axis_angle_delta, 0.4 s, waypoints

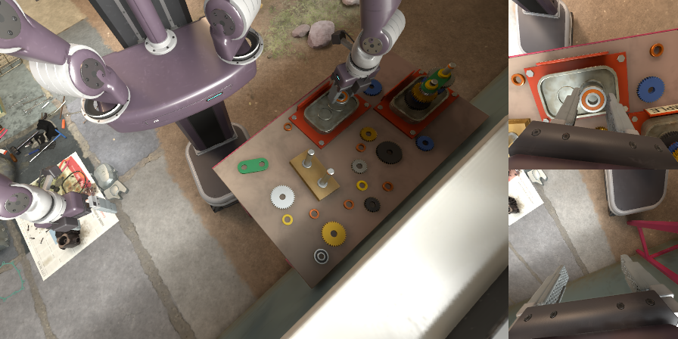R 284 -362 861, 0 0 -100, 0 100 0, 94. L 267 406 888, -14 1 -99, 8 100 0, 46. Base. Camera 567 42 1453, -34 7 -94, 42 91 -8

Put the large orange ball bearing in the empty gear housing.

right position: 0.0 0.0 0.0
left position: -0.1 -0.2 -1.0; rotation: -0.74 0.68 0.00 3.7; gripper: 3.6
base: 0.0 0.0 0.0
